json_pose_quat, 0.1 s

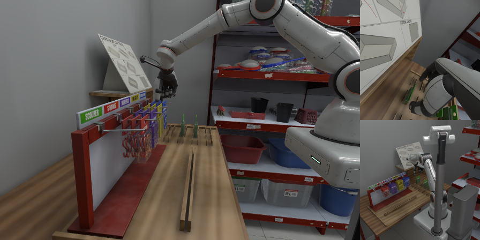R 734 -392 185, 16 2 -99, 1 -100 -2, 48, tips 21 19 177, 21 114 178, 9 62 105, -14 57 94, -30 55 84. Base. Camera 518 644 356, 9 -97 -24, -99 -10 4
{"arm": {"position": [0.734, -0.392, 0.185], "rotation": [0.009, -0.997, -0.003, -0.082], "gripper": 0.048, "thumb": [0.021, 0.019, 0.177], "index": [0.021, 0.114, 0.178], "middle": [0.009, 0.062, 0.105], "ring": [-0.014, 0.057, 0.094], "little": [-0.030, 0.055, 0.084]}, "base": [0.000, 0.000, 0.000]}

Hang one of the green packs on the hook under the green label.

{"arm": {"position": [0.739, -0.405, 0.167], "rotation": [0.001, -0.996, -0.005, -0.092], "thumb": [0.021, 0.018, 0.177], "little": [-0.030, 0.056, 0.084]}}
